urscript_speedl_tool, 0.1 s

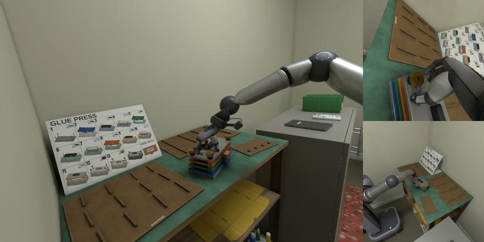R 70 277 566, 0 100 0, -100 0 -7, 18, tips 14 18 91, 14 61 91, 5 36 62, -9 34 55. Base. Camera 366, -2 24 97, 100 10 0

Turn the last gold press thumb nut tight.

speedl(in_tool([0.048, -0.087, -0.006, 0.00, 0.00, 0.00]), a=5)
rq_move(199)
set_thumb([0.000, 0.000, 0.000])
set_index([0.000, 0.000, 0.000])
set_middle([0.000, 0.000, 0.000])
set_ring([0.000, 0.000, 0.000])
set_base([0.000, 0.000, 0.00])
